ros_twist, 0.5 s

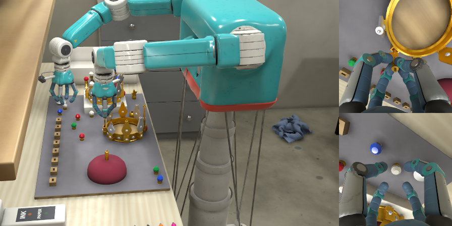R 555 -282 55, -1 1 -100, -26 -96 -1, 39, tips 0 -26 123, 27 0 123, 0 26 123, -26 0 123. L 409 -64 95, 0 1 -100, -100 2 0, 0, tips 0 6 123, 15 0 122, 0 -7 123, -15 0 122. Base. Camera 485 1356 819, -19 -87 -45, -98 19 5

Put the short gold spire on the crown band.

right_twist: {linear: {x: 0.000, y: 0.000, z: 0.000}, angular: {x: 0.00, y: 0.00, z: 0.00}}
right_gripper: {position: 0.039}
right_thumb: {thumb_x: 0.000, thumb_y: 0.000, thumb_z: 0.000}
right_index: {index_x: 0.000, index_y: 0.000, index_z: 0.000}
right_middle: {middle_x: 0.000, middle_y: 0.000, middle_z: 0.000}
right_ring: {ring_x: 0.000, ring_y: 0.000, ring_z: 0.000}
left_twist: {linear: {x: 0.003, y: -0.003, z: -0.017}, angular: {x: 0.00, y: -0.02, z: 0.02}}
left_gripper: {position: 0.000}
left_thumb: {thumb_x: 0.000, thumb_y: 0.000, thumb_z: 0.000}
left_index: {index_x: 0.000, index_y: 0.000, index_z: 0.000}
left_middle: {middle_x: 0.000, middle_y: 0.000, middle_z: 0.000}
left_ring: {ring_x: 0.000, ring_y: 0.000, ring_z: 0.000}
cmd_vel: {linear: {x: 0.000, y: 0.000}, angular: {z: 0.000}}
